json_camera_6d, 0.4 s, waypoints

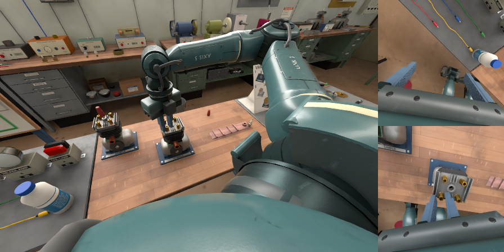R -78 -1 448, 0 71 70, 71 -50 50, 20. L -532 208 128, 1 71 70, 61 -56 56, 110. Base. Head -40 45. Camera 496, 0 -71 -71
{"right": {"position": [-0.078, -0.001, 0.448], "rotation": [-0.703, -0.498, 0.508, 0.711, -0.496, 0.498], "gripper": 0.020}, "left": {"position": [-0.532, 0.208, 0.128], "rotation": [-0.789, -0.429, 0.440, 0.615, -0.557, 0.558], "gripper": 0.110}, "base": [0.000, 0.000, 0.000], "head": [-0.700, 0.785]}

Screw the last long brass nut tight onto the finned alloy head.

{"right": {"position": [-0.078, -0.001, 0.449], "rotation": [-1.000, 0.008, -0.002, -0.007, -0.701, 0.713], "gripper": 0.020}, "left": {"position": [-0.531, 0.208, 0.128], "rotation": [-0.787, -0.435, 0.438, 0.617, -0.553, 0.560], "gripper": 0.110}, "base": [0.000, 0.000, 0.000], "head": [-0.699, 0.785]}
